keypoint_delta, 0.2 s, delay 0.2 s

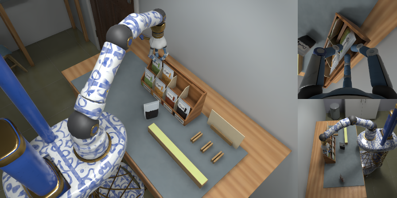R 45 857 952, 2 100 -1, 78 -1 62, 23, tips 0 -21 147, 16 9 146, -16 10 146. Base. Camera 1078, 0 79 61, 100 0 0

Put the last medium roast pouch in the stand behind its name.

R495471502499499489502499511t500497500i505503501m496503500 B500500500
